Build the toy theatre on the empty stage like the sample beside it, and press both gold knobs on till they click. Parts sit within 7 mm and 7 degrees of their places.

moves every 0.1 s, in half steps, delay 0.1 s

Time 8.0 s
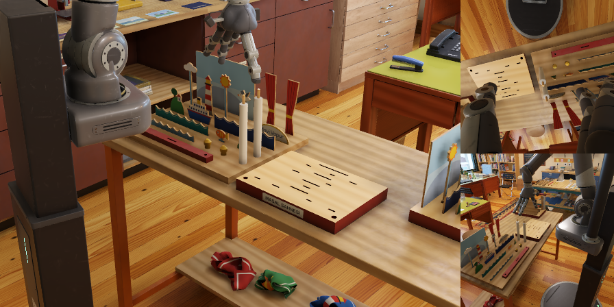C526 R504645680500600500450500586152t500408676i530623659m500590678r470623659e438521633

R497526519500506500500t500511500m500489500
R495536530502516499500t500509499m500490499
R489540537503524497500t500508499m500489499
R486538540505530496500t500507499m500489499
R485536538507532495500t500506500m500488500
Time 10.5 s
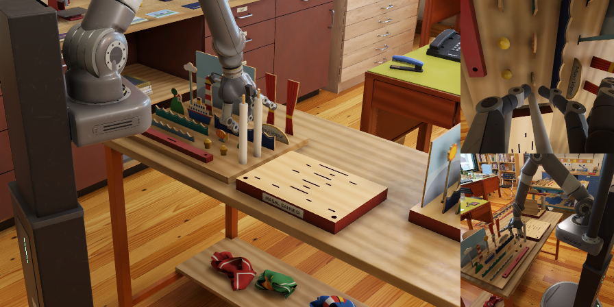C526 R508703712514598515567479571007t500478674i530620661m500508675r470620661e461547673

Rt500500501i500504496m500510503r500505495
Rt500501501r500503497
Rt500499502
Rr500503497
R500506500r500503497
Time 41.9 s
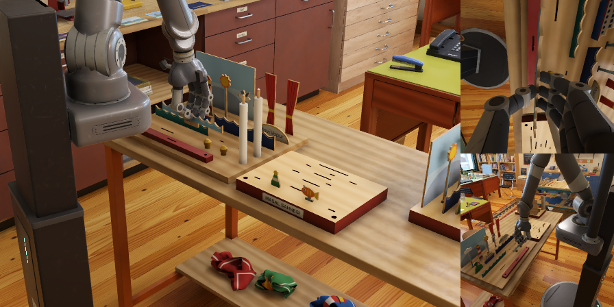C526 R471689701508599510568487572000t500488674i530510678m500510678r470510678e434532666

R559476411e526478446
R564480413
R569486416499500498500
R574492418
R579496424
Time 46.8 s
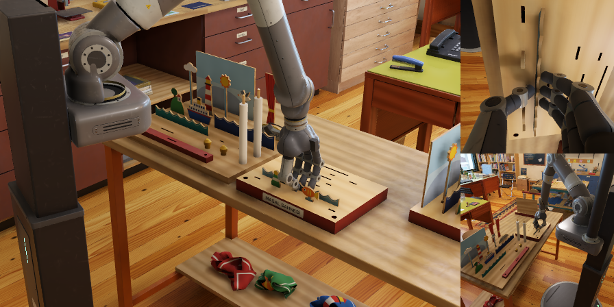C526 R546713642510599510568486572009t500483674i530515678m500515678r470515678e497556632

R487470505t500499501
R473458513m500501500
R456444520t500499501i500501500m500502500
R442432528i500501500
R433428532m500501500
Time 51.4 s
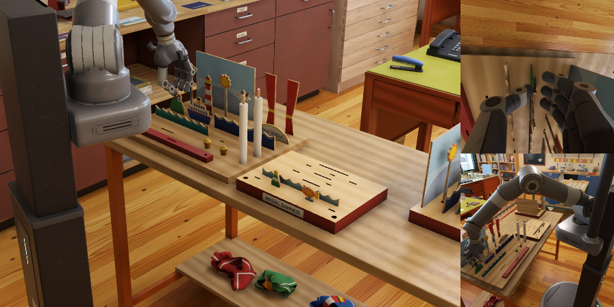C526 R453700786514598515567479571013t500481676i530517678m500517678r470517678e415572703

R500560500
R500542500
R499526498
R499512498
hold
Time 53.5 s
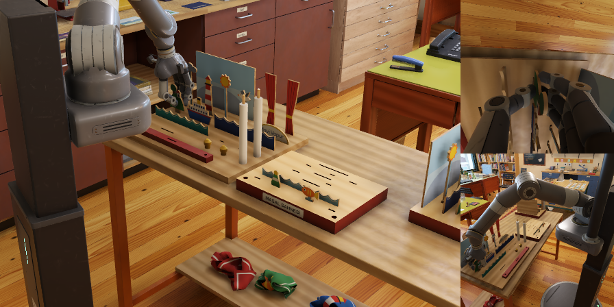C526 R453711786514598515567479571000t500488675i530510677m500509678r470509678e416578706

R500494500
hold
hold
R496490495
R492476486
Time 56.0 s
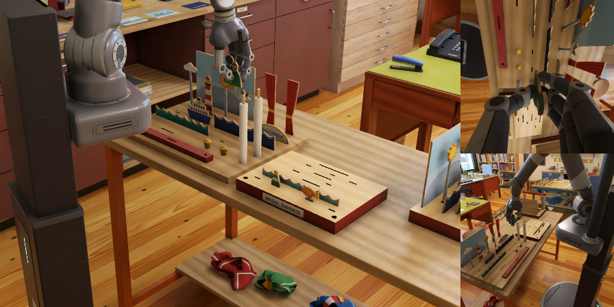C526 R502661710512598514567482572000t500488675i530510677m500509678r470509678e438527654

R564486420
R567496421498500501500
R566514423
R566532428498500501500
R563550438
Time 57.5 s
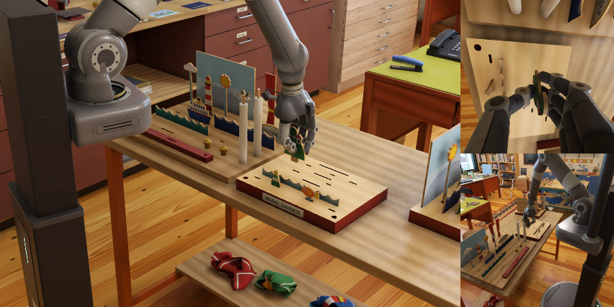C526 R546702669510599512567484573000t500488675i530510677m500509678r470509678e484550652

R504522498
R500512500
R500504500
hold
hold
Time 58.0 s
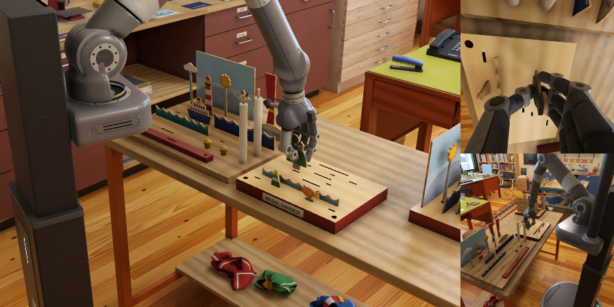C526 R547706669511599512567484573000t500488675i530510677m500509678r470509678e488554652

hold
R499502503
R497506503
R498514501
R498520501
R500522500
R500522500
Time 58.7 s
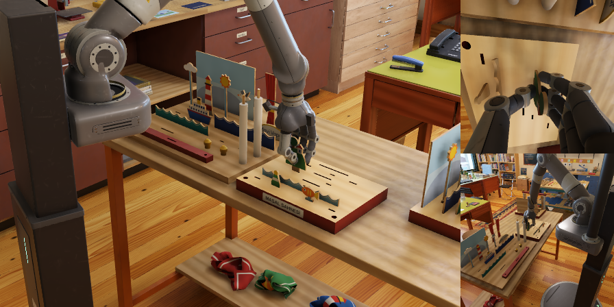C526 R546708669511599512567484573000t500488675i530510677m500509678r470509678e489555652

R500514500
R500506500
R500502500
hold
hold
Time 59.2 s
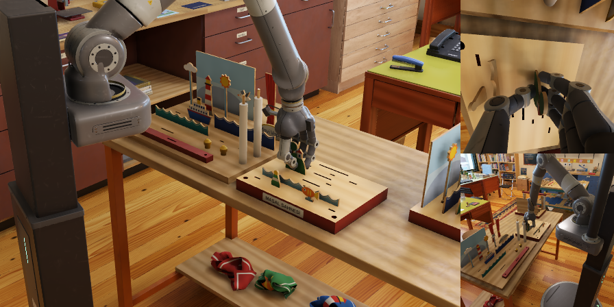C526 R546712669511599512567484573000t500488675i530510677m500509678r470509678e491558652

Rt500515493i500492497m500491496r500491496
Rt500501500i500499500m500499500r500499500
Rt500499500i500501500m500501500r500501500
Rt500498500i500503500m500503500r500503500
Rt500497500i500504500m500504500r500504500
Rt500496500
hold
Rt500498500i500502500m500503500r500504500
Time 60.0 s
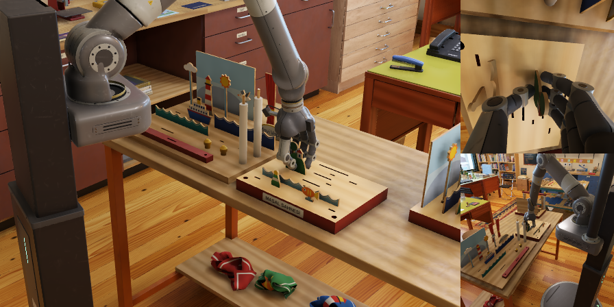C526 R546712669511599512567484573007t500484676i530514678m500514678r470513678e491558652

hold
Rt500499500
R500494500i500501500
R500482500
R499466498
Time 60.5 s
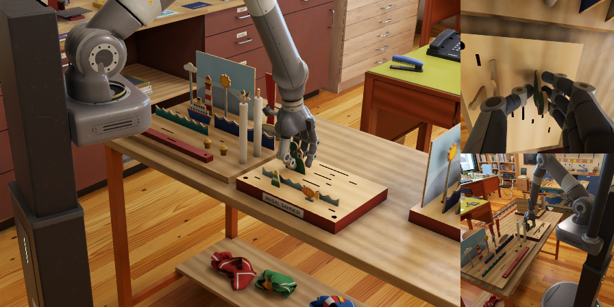C526 R546711669511599512567484573012t500481676i530516678m500517678r470517678e491557652

R499450498
R500442500
R498444501
R498452501
R497460503
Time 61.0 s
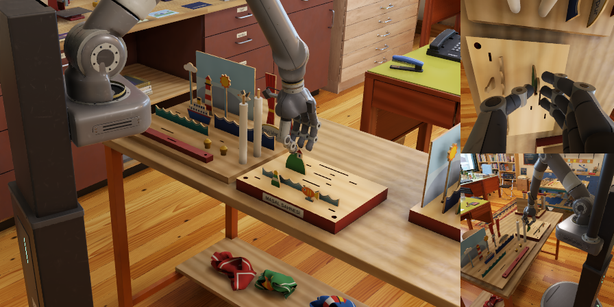C526 R546699669511599512567483573012t500481676i530517678m500517678r470517678e483549651

R491458510
R483448522e454472514
R472434533t500499500i500501500m500501500
R465420542
R461414546
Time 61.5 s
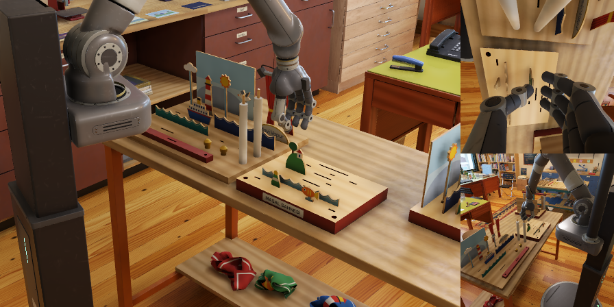C526 R541682675511599512567483572013t500481676i530517678m500517678r470517678e472541653

R456418550
R452426556499500503500
R447436565
R442452569
R436470576498500501500
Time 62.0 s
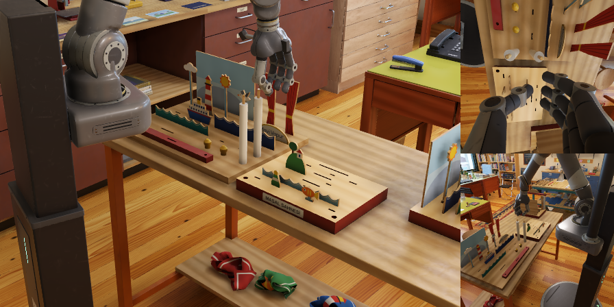C526 R528661691511599512567484572014t500480676i530517678m500518678r470517678e452530652

R432490577
R430510578499502503500
R430524576
R430534572499500503500e475514545
R430542567
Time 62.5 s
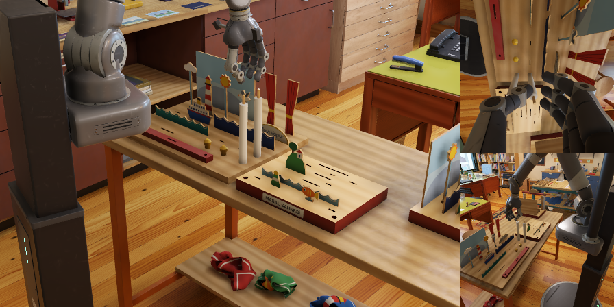C526 R508662712510599510568486572014t500480676i530518678m500518678r470517678e442529657

R431550565498500501500
R432556560
R434558560
R434556561501500502500
R436558561
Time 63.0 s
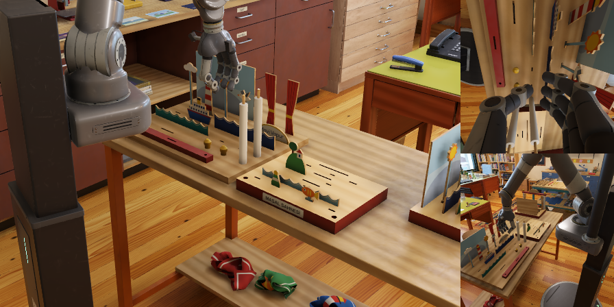C526 R491675728509599509568487572014t500480676i530518678m500518678r470517678e436536672

R439558562
R436558561
R437558562
R436558561
R443556556
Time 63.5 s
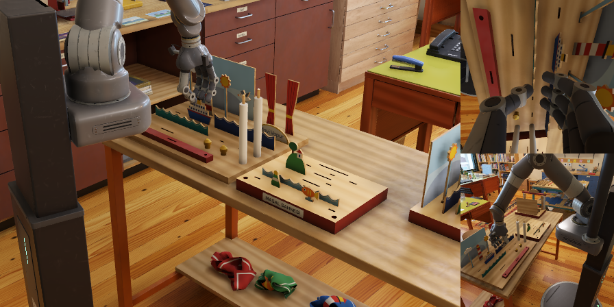C526 R471694746508599508568488572014t500480676i530518678m500518678r470517678e430548686

R451550550
R460540540
R470528527
R481520516
R492516507
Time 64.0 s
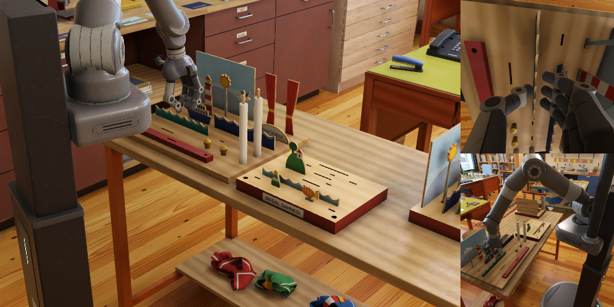C526 R460705758508599509568488572014t500480676i530518678m500518678r470517678e423560696

R498510501
hold
hold
hold
hold
R502512499e494510507
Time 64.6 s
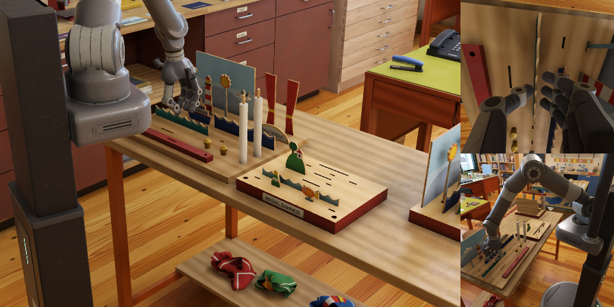C526 R459707758508599509568488572014t500480676i530518678m500518678r470517678e423562697

R502524499e498518512
R502536499
R502542499
R500536500
R500522500
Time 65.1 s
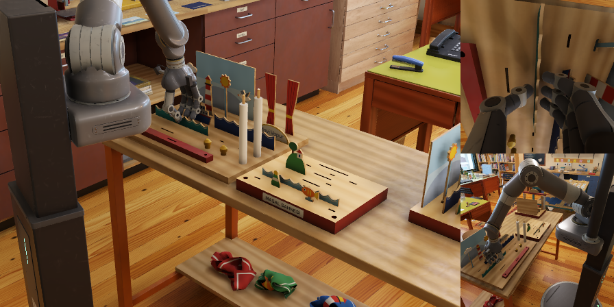C526 R459715758508599509568488572014t500480676i530518678m500518678r470517678e423567701

hold
hold
R500500500
Rt500504500i500496500m500496500r500495500
Rt500505500i500495500m500495500r500494500
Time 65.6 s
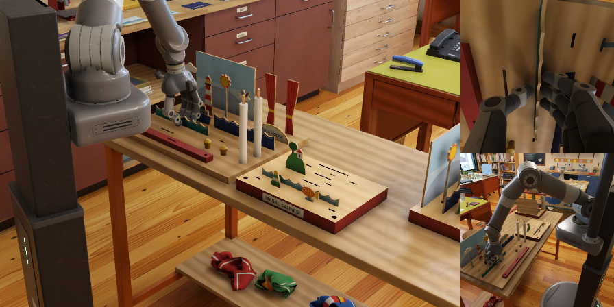C526 R459717758508599509568488572014t500480676i530518678m500518678r470517678e424569702

Ri500495500m500495500r500494500
Rt500505500i500495500m500495500r500494500
Rt500505500i500495500m500495500r500494500
Rt500500501i500495500m500495500r500499499
Rt500505498i500497499m500497499r500496498
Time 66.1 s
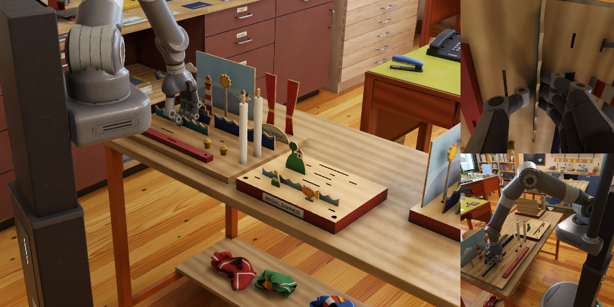C526 R459717758508599509568488572002t500485676i530511678m500511678r470510679e424569702

Rt500518491i500492496m500492496r500490495
Rt500528484i500487493m500487493r500484493
Rt500530482i500485492m500485492r500482492
R500498500i500485493m500484493
R500492500
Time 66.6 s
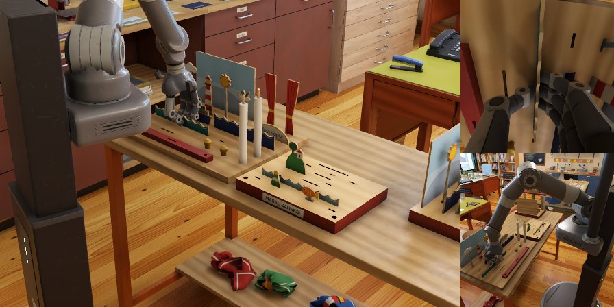C526 R459718758508599509568488572000t500487675i530509677m500509678r470509678e424569702

R500486500t500529484
R499478498
R499472498
R500478500
R502486499
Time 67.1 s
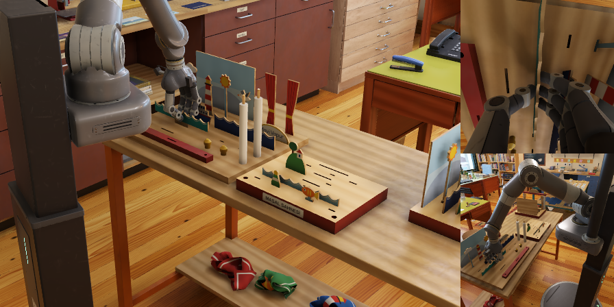C526 R459714758508599509568488572000t500488675i530509677m500509678r470509678e423566700

R502492499
hold
R500500500
hold
R502500499
R504494490
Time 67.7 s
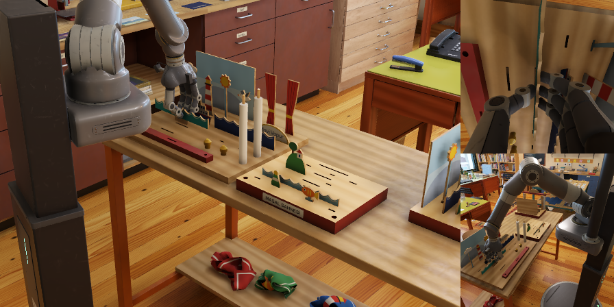C526 R459711758508599509568488572000t500488675i530509677m500509678r470509678e423564699

R507486475
R513474453
R520466433
R526462416
R526460405
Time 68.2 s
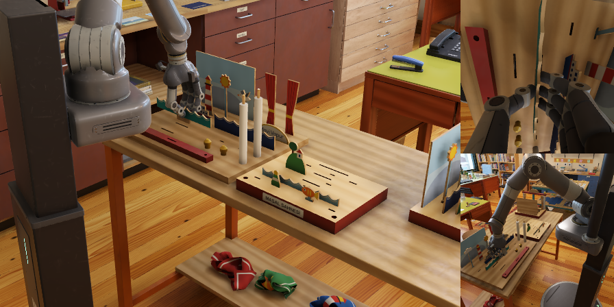C526 R462707751508599509568488572000t500488675i530509677m500509678r470509678e426557694

R527460403498500501500
R527462403
R526464401
R526466399
R525468397
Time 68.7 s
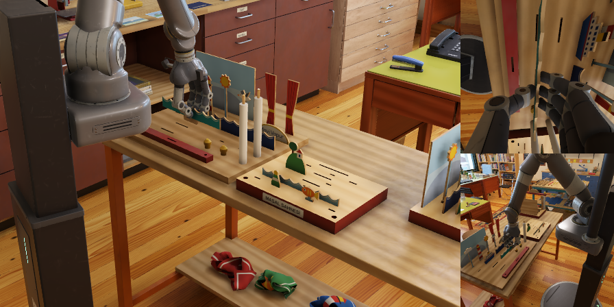C526 R470695721508599510568487572000t500488675i530509677m500509678r470509678e434540677

R525472397
R528476400
R535480401
R545482404
R555484406496500502500
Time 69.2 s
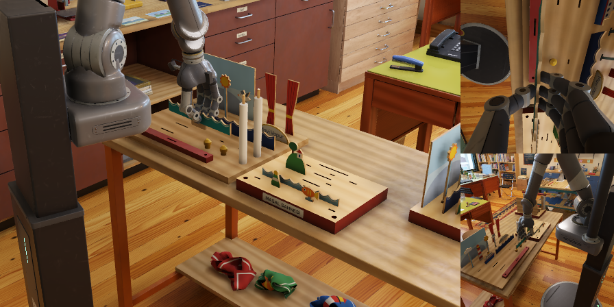C526 R478688693508599510568487572000t500488675i530509677m500509678r470509678e442530658

R565486415
R574488422e531496464
R581490428
R585492433
R591496437
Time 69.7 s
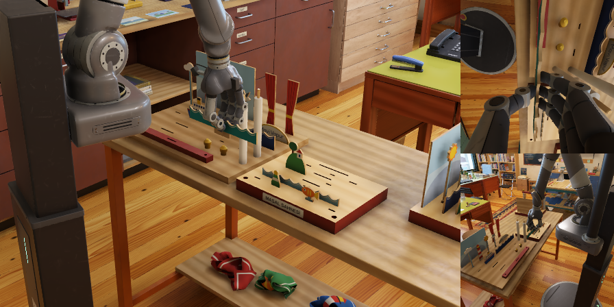C526 R497684670507599508568489572000t500488675i530509677m500509678r470509678e452527644

R593500443
R595506448
R596512454
R597522463
R598532471
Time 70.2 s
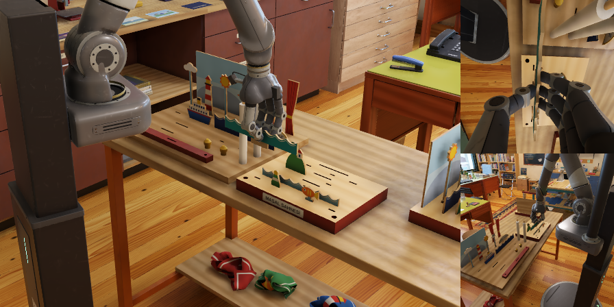C526 R523685655507599508568489572000t500488675i530509677m500509678r470509678e467532639

R595546479
R590554487499500498500
R578556494
R566554499
R548546502
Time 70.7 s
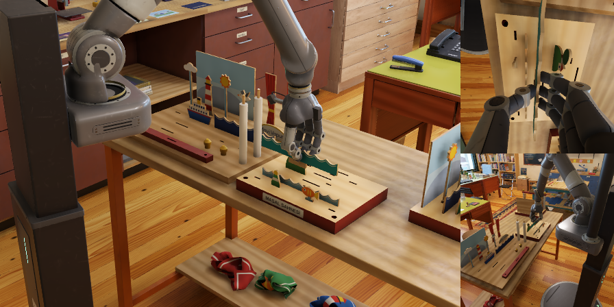C526 R547696650506600508568490572000t500488675i530509677m500509678r470509678e487548639

R532536504
R515524505
R505518502
R503510501
R500506500
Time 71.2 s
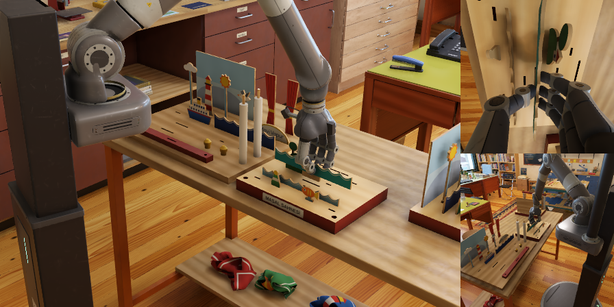C526 R557707650507599508568490572000t500488675i530509677m500509678r470509678e496557640

hold
hold
hold
R498502501
R498506501
R500514500
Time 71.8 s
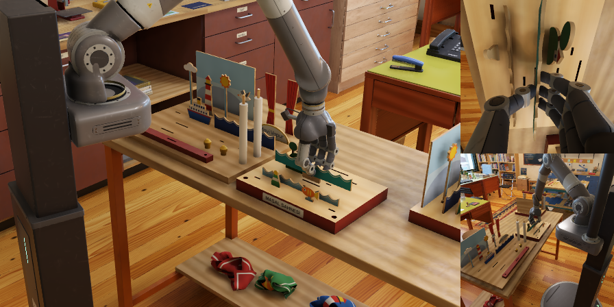C526 R557708650508599508568489572000t500488675i530509677m500509678r470509678e496558640

R500520500
R500522500
R500522500
R498516501
R500506500
